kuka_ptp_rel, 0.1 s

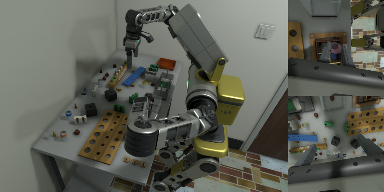R joints 133 25 -102 91 -52 97 -116, 396 -79 313, 0 0 -100, 0 100 0, 110. L joints 119 49 -127 139 -73 46 -34, 261 96 75, -14 -38 -91, -95 33 1, 27. Torso joints 386. Base. Camera 179 792 833, 13 -76 -64, -97 -22 6

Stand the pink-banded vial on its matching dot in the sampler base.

R: PTP_REL {A1 -0.03, A2 0.09, A3 -0.02, A4 0.12, A5 -0.03, A6 -0.07, A7 0.01}
L: PTP_REL {A1 -0.37, A2 -0.06, A3 0.01, A4 -0.07, A5 -0.41, A6 -0.07, A7 0.16}
L: GRIP(24.6)
